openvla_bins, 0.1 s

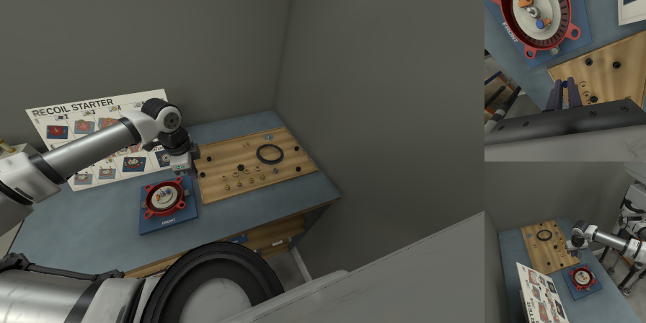R -156 38 554, 10 63 77, -17 -76 63, 11. Base. Camera 571, 0 -65 -76

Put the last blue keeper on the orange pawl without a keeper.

110 131 122 129 126 127 0 128 128 128
